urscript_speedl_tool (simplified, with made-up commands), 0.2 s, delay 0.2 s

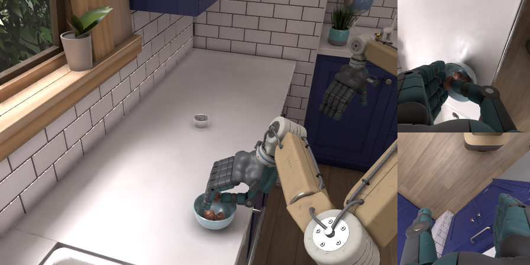R 633 740 1401, 0 100 0, -89 0 -45, 156, tips 0 -96 181, 43 93 184, 14 93 184, -14 93 184, -43 93 184. L 91 718 784, -47 88 8, 87 48 -15, 16, tips 0 -13 164, 43 -55 185, 14 -55 185, -14 -55 185, -43 -55 185. Camera 787, 1 53 85, 100 -1 0

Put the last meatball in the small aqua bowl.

right: speedl(in_tool([0.000, 0.000, 0.000, 0.00, 0.00, 0.00]), a=5)
right: rq_move(0)
right: set_thumb([0.000, 0.000, 0.000])
right: set_index([0.000, 0.000, 0.000])
right: set_middle([0.000, 0.000, 0.000])
right: set_ring([0.000, 0.000, 0.000])
right: set_little([0.000, 0.000, 0.000])
left: speedl(in_tool([0.000, 0.000, 0.000, 0.00, 0.00, 0.00]), a=5)
left: rq_move(217)
left: set_thumb([0.000, 0.003, 0.007])
left: set_index([0.000, -0.015, 0.000])
left: set_middle([0.000, -0.015, 0.000])
left: set_ring([0.000, -0.015, 0.000])
left: set_little([0.000, -0.015, 0.000])
